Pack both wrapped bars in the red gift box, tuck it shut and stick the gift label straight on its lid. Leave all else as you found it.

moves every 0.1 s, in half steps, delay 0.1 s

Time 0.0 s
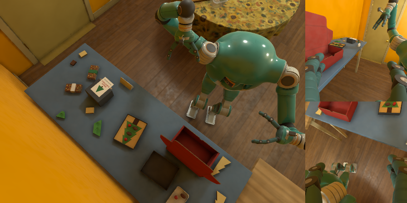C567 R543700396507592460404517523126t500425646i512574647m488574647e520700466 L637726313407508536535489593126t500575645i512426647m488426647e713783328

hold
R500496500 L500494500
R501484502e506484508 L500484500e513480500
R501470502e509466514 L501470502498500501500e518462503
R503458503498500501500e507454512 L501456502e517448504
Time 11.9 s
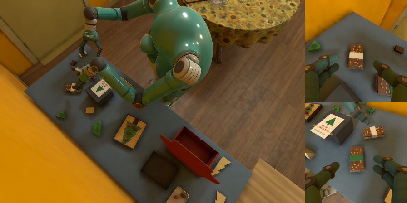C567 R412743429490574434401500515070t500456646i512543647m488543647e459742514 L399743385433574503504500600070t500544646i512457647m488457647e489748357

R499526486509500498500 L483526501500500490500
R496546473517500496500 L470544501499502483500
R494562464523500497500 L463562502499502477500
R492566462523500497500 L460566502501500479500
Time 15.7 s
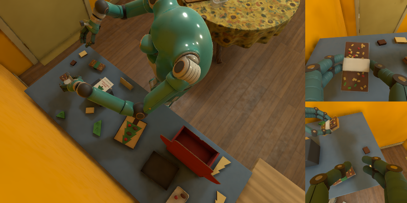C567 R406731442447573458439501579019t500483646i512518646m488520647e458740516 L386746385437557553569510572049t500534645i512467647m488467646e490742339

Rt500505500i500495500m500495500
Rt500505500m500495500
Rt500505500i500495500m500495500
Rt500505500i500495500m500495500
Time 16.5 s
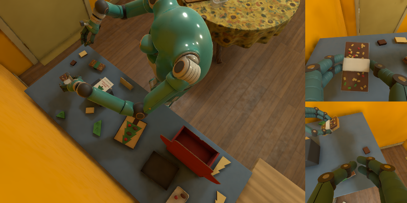C567 R406731442446572457438500578006t500489646i512512646m488513647e460742517 L386746385437557552569510572049t500534645i512467647m488467646e490742339

R505550481502468540500t500473500i500527500m500524500
R505556481505452547500t500478500i500522500m500521500
R503548485507440541500e554496569
R500536490510430528500e516458570
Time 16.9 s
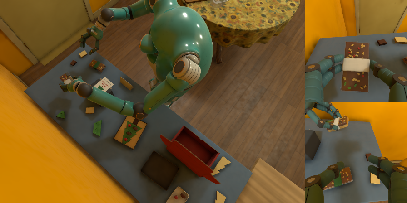C567 R407741437441558443421477558062t500460646i512539647m488538647e473747528 L386746386437557552569510572049t500534645i512467647m488467646e490742339

R496522495515424511500e475432552
R490510498520422502500m500502500e444424523
R489500499523424494500e425428487
R490500498527424486500e414438455
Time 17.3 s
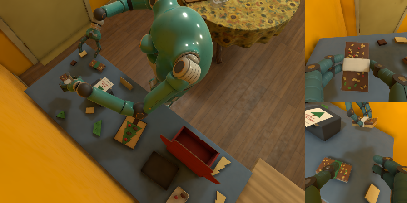C567 R406746436474563427406467505070t500456646i512543647m488543647e463732533 L386746386437557552569510572049t500534645i512467647m488467646e490742339

R492496494528424480500e409442427
R494500492526426478500
R494500492523430478500
R495504494522438479500
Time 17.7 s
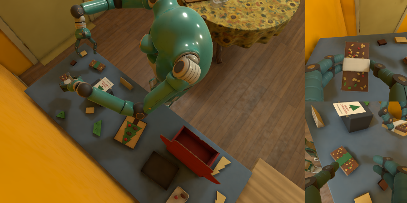C567 R406747435523576440415485449070t500456646i512543647m488543647e445720515 L386746385437557552569510572049t500534645i512467647m488467646e490742339

R498502494516454484500
R497502497510474490500
R498502501505490496500
hold
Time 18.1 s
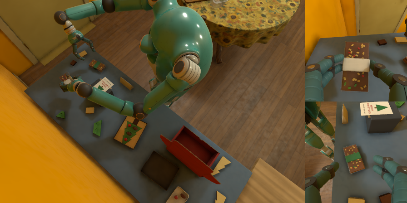C567 R406747434546578457432500426070t500456646i512543647m488543647e439715502 L386746385437557552569510572049t500534645i512467647m488467646e490742339

hold
R500502500500500500500
hold
hold
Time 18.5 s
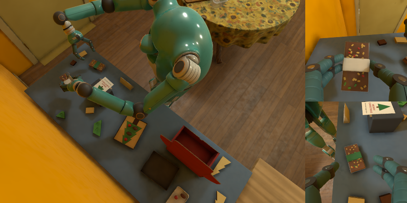C567 R406747435547578458433500426070t500456646i512543647m488543647e438714501 L386746386437557552569510572049t500534645i512467647m488467646e490742339

R505512493503492503500
R511526488505484509500e498496491
R520544481509474514500e495494488
R528556477511468517500e496502480
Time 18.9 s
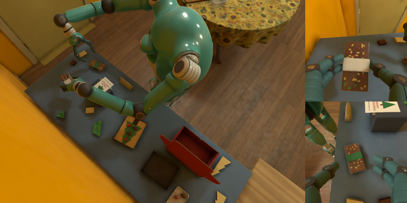C567 R407751433547581464440499420070t500456646i512543647m488543647e438714499 L386746385437557552569510572049t500534645i512467647m488467646e490742339

R529560479509472514500
R526550481505482509500t500504500i500496500m500496500
R521542488504492505500t500505500i500495500m500495500
R516534492i500495500
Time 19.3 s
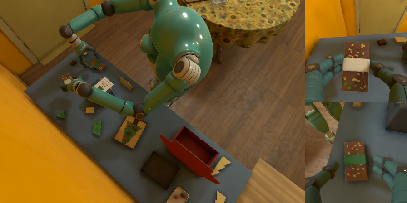C567 R413763429545587477455500411068t500457646i512542647m488542647e439718496 L386746385437557552569510572049t500534645i512467647m488467646e490742339

R511522494t500505500i500495500m500495500
R506512498t500505500i500495500m500495500
R503504500t500505500i500495500m500495500
Rt500505500i500495500m500495500
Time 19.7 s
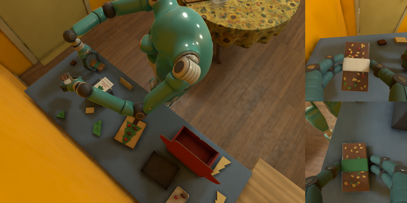C567 R415767428544587478455500411057t500463646i512536647m488538647e439719496 L386746385437557552569510572049t500534645i512467647m488467646e490742339

Rt500505500i500495500m500495500
Rt500501500i500499500m500495500
Rm500495500
Rm500495500
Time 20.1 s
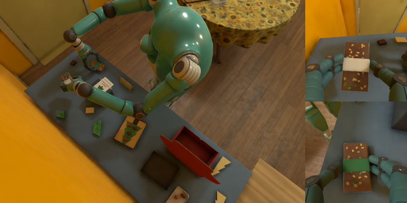C567 R415767428544587477455499411052t500465646i512534647m488535647e439719496 L386746385437557552569510572049t500534645i512467647m488467646e490742339

Rm500495500
Rm500495500
Rm500495500
Rm500495500
Rm500495500
Rm500494500
Rt500503499m500498499
Rt500506499i500496499m500496499
Rt500510498i500493499m500493499
Ri500492499m500492499
Rt500509498m500491499
Ri500492499
hold
L502498499502502499500
R501498502 L512490493510510497500
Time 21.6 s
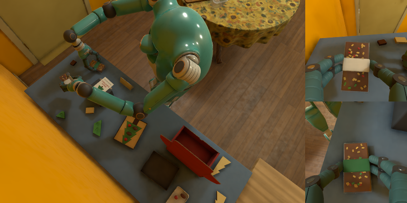C567 R415767428544587477455499411050t500467645i512534647m488534646e439720497 L386746386437557553569510572049t500534645i512467647m488467646e490742339

R501492502 L527476483522518492500
R500476500 L552458472532518473500
R498458501498504501500 L571442470536512452500
R499450506494520502500 L574438480523490437500e489468478
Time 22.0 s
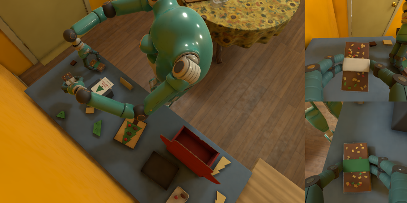C567 R415764428544587477455500411049t500467645i512533647m488533647e439718498 L395739382451554569576488564049t500534645i512467647m488467646e490739334

R499452508490540503500 L569446493503468428500e483466483
R500462513484564508500 L564460509480446441500e486470486
R500474516479586509500 L563476520464430460500
R501476517476590509500 L568494527457430492500
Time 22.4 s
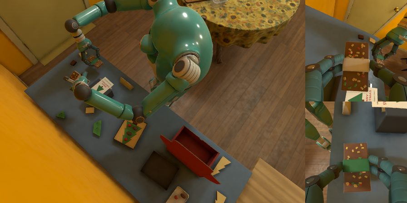C567 R414755429527586456426489434049t500467645i512533647m488533647e445720516 L410730381460574554542462582049t500534645i512467647m488467646e488733331

R500478516478586508500 L570512525453438518500e509506492
R497476513480588504500 L565520519459452529500e512512493
R494470515479590499500e550524552 L554516515470468530500e512514498
R489462522478594495500e545544523 L536514509481480524500
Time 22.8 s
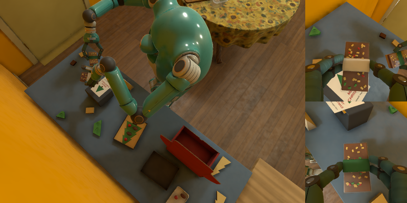C567 R413749432485577438403478496049t500467645i512533647m488533647e458725533 L423732384437577509506494600049t500534645i512467647m488467646e490736330

R483448530478598489500e526540500 L517508504
R478438533479596484500e502522483 L506502501497498503500
R474434534482584481500
R477442529486568483500
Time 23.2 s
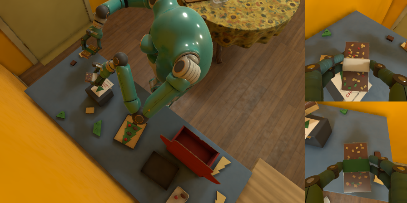C567 R408737439451570449422490562049t500467645i512533647m488533647e459730530 L427734385430572499500500600049t500534645i512467647m488467646e490737330

R487464519493540488500
R494482508496518493500
hold
hold
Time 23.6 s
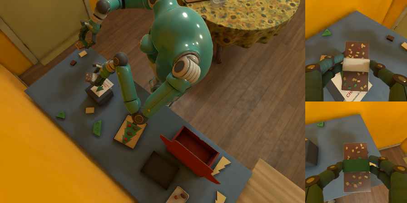C567 R405730443444572459441500581049t500467645i512533647m488533647e456728527 L427734385430572500500500600049t500534645i512467647m488467646e490737330

hold
hold
B497500503
B488498511
B474496524
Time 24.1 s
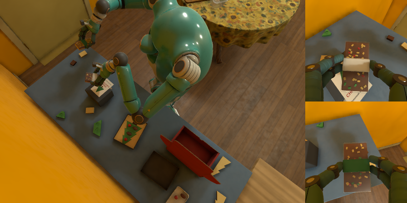C567 R406730442444572459440500580049t500467645i512533647m488533647e456728527 L427734384431572499499500600049t500534645i512467647m488467646e493737330

B460494538
B449492548
B443491553
B441490555
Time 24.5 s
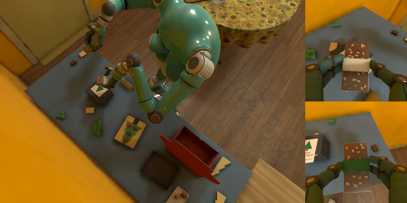C567 R422730434450572452431500573049t500467645i512533647m488533647e463728524 L450734379431572491487500599049t500534645i512467647m488467646e526737334

R500500503 B444490553
B450491547
B460493538
B474496525
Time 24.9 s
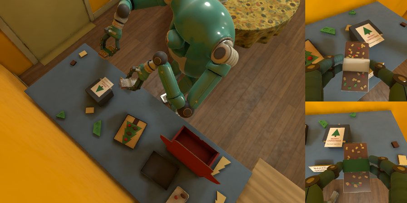C567 R445730428457572445421500561049t500467645i512533647m488533647e470728522 L481733378433572481473500596049t500534645i512467647m488467646e560737343

B488499512
B498501503
B501504501
B500508503
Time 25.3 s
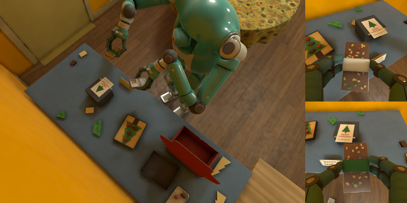C567 R449730426459572444419500558049t500467645i512533647m488533647e471728521 L487734377434572478469500595049t500534645i512467647m488467646e565737344

B498512506
B497515508
B496518509
B496521510
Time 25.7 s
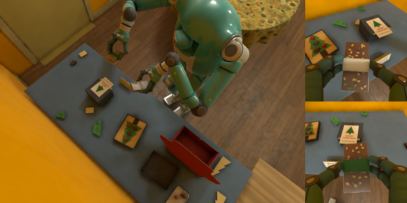C567 R453730419460572443418500557049t500467645i512533647m488533647e474728514 L492734371434572477467500595049t500534645i512467647m488467646e571737339

L500500500 B496524512
B495527513
B494530515
B494532516
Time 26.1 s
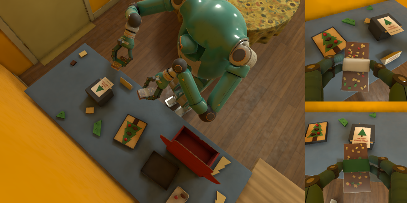C567 R462730406463572442416500554049t500467645i512533647m488533647e480728501 L502734360435572475464500593049t500534645i512467647m488467646e584737330

B494534517
B494535517
B494536517
B494537518
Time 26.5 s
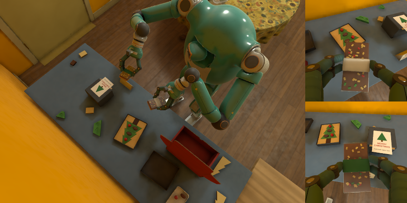C567 R475730389466572440413500550049t500467645i512533647m488533647e488728485 L518734345437572472459500591049t500534645i512467647m488467646e600737320

B493538519
B493539520
B493539519
B493539519
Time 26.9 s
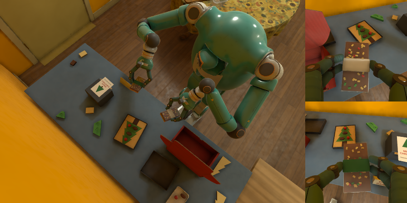C567 R490730371469572438410500544049t500467645i512533647m488533647e498728467 L535734329438572468454500589049t500534645i512467647m488467646e620737308

B493538519
B493537519
B494536518
B494534516
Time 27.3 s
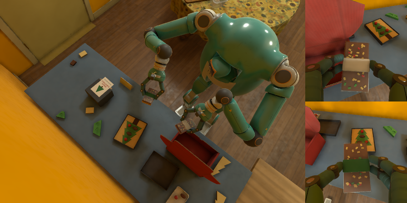C567 R506730354473572436408500539049t500467645i512533647m488533647e508728450 L554734315440572464449500586049t500534645i512467647m488467646e639737299

B494533515
B495531515
B495528514
B496525513
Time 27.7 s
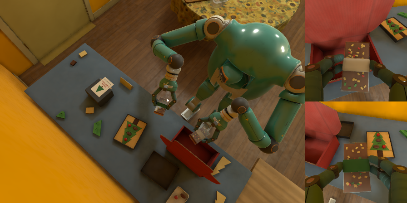C567 R521730340476572435406500535049t500467645i512533647m488533647e518728437 L570734303442572462445500584049t500534645i512467647m488467646e655737292

B496523511
B497519510
B497516508
B498513507
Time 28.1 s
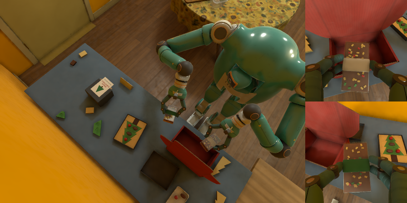C567 R531730331478572434405500532049t500467645i512533647m488533647e524728428 L582734296443572460442500582049t500534645i512467647m488467646e666737288

B498510505
B499506503
hold
hold
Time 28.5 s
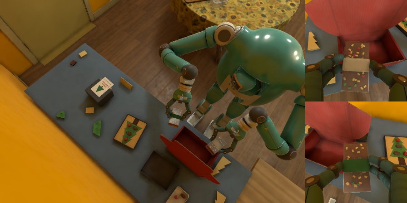C567 R535730328478572434405500531049t500467645i512533647m488533647e526728426 L586734293444572459441500581049t500534645i512467647m488467646e670737286

hold
hold
hold
hold
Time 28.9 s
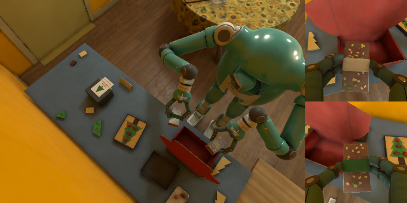C567 R535730328479572434405500531049t500467645i512533647m488533647e526728426 L586734294444572459441500581049t500534645i512467647m488467646e669737286

hold
L484508493505492496500
L463518484510484490500
L436534470517472483500
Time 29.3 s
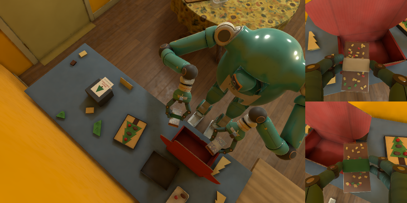C567 R535730328479572434405500531049t500467645i512533647m488533647e526728426 L583735292447574459438500579049t500534645i512467647m488467646e665736288

L420548462521464478500
L427564464518470480500e432484527
L446574472511480488500e462496520
L471580477506488495500
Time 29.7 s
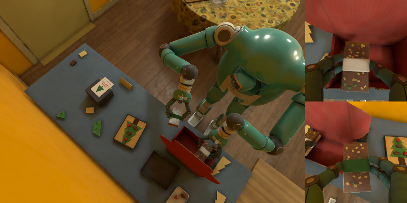C567 R534730328479572434405500531049t500467645i512533647m488533647e526728426 L569747285467586460423500563049t500534645i512467647m488467646e651733293

L486580483
L492564491
L495546494
L496530495
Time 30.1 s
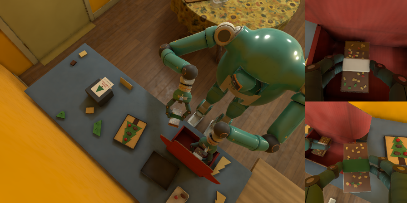C567 R535730328479572434405500531049t500467645i512533647m488533647e526728426 L565762282470587460420500561049t500534645i512467647m488467646e652738296

L497518497
hold
L500504500t500494499i500506498m500505499
L500500500t500498500i500502500m500502500
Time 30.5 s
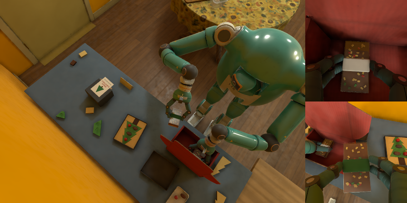C567 R535730328479572434405500531049t500467645i512533647m488533647e526728426 L565765281470587460420500561049t500534645i512467647m488467646e653739297

Lt500501500i500499500m500499500
Lt500502500i500498500m500498500
Lt500503500i500496500m500496500
Lt500504500i500496500m500496500
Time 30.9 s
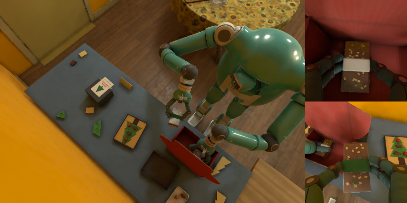C567 R535730328479572434405500531049t500467645i512533647m488533647e526728426 L565766281470587460420500561054t500536645i512465647m488465646e653739297

Lt500503500i500496500
hold
hold
Lm500499500
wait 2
L503488503
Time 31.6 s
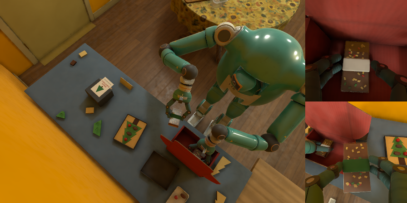C567 R535730328479572434405500531049t500467645i512533647m488533647e526728426 L565765281470587460420500561060t500539645i512462647m488462646e653739297

R502500496 L504470505e497486490
R509506482503506497500 L508440506500502500500e494476484
R521516462507512496500 L514414507498506504500e496472480
R538528430513520494500 L525394495496522514500e526476466
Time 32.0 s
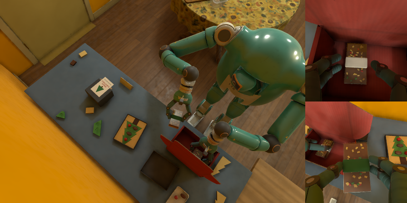C567 R537732324477574437406500535049t500467645i512533647m488533647e527729419 L567753283468586460422499562060t500539645i512462647m488462646e652735294

R551540404518528490500 L536392478493542524500t500496500i500504500m500504500e565482449
R559546392521532491500 L546394455487564534500t500488500i500512500m500512500
R557550396521530491500 L550400441483580542500t500488500i500512500
R539554419515524493500 L544404440483582545500t500488500i500512500m500512500
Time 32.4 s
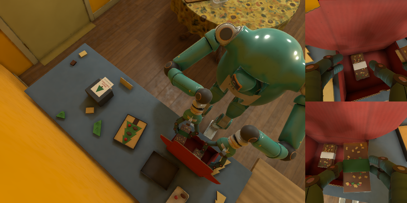C567 R548742303471584454416500554049t500467645i512533647m488533647e537729389 L575730275434571475457492590043t500531646i512470647m488470646e673732282

R521562444509516495500 L534410446486578543500t500497500i500502500m500502500
R506570466505508496500 L520424445492572543500t500499500i500501500m500501500
R496570480e512522505 L506436438496566545500t500499500i500501500m500501500
R491562489e504520515 L495456437498558545500t500495499i500505499m500504500
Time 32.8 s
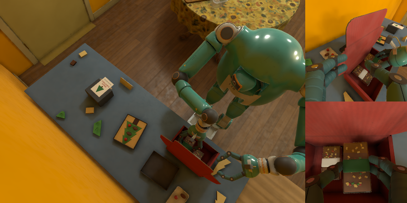C567 R550756294470587461421500561049t500467645i512533647m488533647e544732383 L579713263412545514512494599035t500526646i512474647m488474646e687730279

R492546494e505516512 L486472445500548541500t500499500i500501500m500501500
R496534495i500492498m500493499e505514509 L481488451502542537500t500496499i500503499m500502499
R497524497e504510505 L484496464501532530500t500500501i500500501m500500501
R499518498e501506504 L488502476500520518500t500497499i500503499m500503499
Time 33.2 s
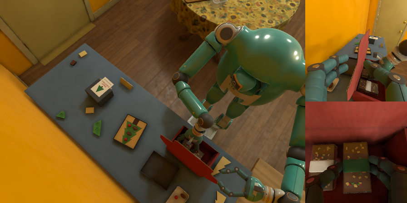C567 R549764293470587461420500561049t500466645i512533647m488533647e545734384 L577708254411522540541500591029t500523645i512477646m488476646e677728279

R499510498 L495502488499510508500t500500501i500501500m500500501
Rt500507499i500493499m500494499 Li500501500m500501500
Rt500503500i500497500m500498500 L499504498500500500500t500501500
Rt500499500i500501500m500501500 Lm500501500
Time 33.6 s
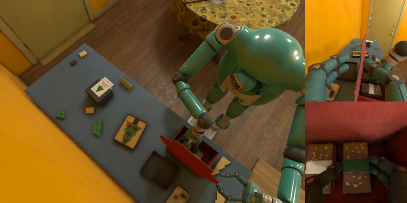C567 R549766293469587460420500560050t500466645i512533646m488533646e545735384 L576708252413516546547503588028t500523646i512478646m488477647e671724279

Rt500499500i500502500m500502500
Rt500497500i500504500m500504500
Rt500497500i500504500m500505501
Rt500497500
Rt500497500m500506501
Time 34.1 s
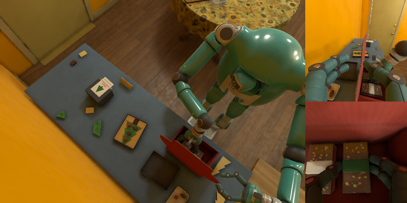C567 R549766293470587460420500560056t500463646i512537646m488535646e545735384 L576708252413517546547503588028t500523645i512478647m488478647e671725279

hold
Rt500499500m500506500
hold
Rm500505500
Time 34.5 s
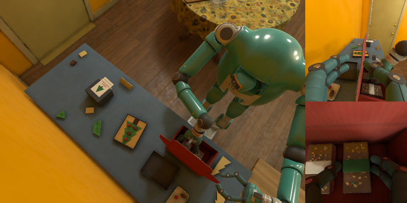C567 R549766293470587460420500560060t500461646i512538646m488538646e545735384 L576708251413517546547503588028t500523645i512478647m488478647e671725279

hold
hold
R501490504 L495496509500502500500
R502472506m500502501 L487494519500504500500
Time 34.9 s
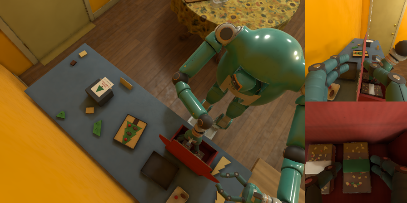C567 R549766293470587460420500560061t500461646i512538646m488540646e545735384 L576708251413517546547503588028t500523645i512478647m488478647e671725279

R505440509m500499501 L476492530500504500500
R504414517496494498500i500501500m500497500 L468490537500504500500
R484402531486476499500e455472537 L465492536500504500500
R458404547477456498500t500504500i500496500m500496500 L464496532t500497500i500504500m500504500
